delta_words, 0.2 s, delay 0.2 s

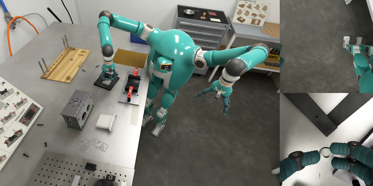R -159 795 814, -3 100 -3, 89 4 46, 13, tips 0 -17 129, 12 13 130, -12 14 131. L 416 611 494, 0 100 -1, -78 1 63, 126, tips 0 75 145, 12 -74 147, -12 -74 147. Base. Camera 1804, 6 75 66, 100 -8 0

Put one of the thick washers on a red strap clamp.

R right 86 up 11 near 44 cw 20 tipleft 1 close 13t500502499i500498499m500497499 L right 0 tipaway 0 B500500500
